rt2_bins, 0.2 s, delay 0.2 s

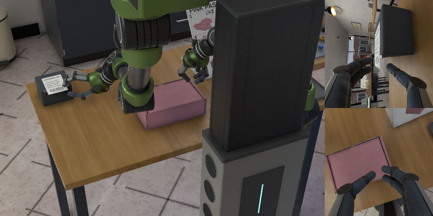R 423 -77 960, 34 -5 -94, -24 -97 -3, 13, tips 0 -16 145, 12 14 146, -12 15 147. L 655 329 879, 38 90 -21, -9 -19 -98, 32, tips 0 25 145, 12 -24 147, -12 -23 147. Base. Camera -943 578 2009, 73 -29 -62, -38 -93 -1

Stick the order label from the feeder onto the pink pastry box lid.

0 128 128 128 128 128 128 229 128 128 128 128 128 128 128 128 128 128 128 128 128 128 128 191 128 128 128 128 128 128 128 128 128 128 128 128
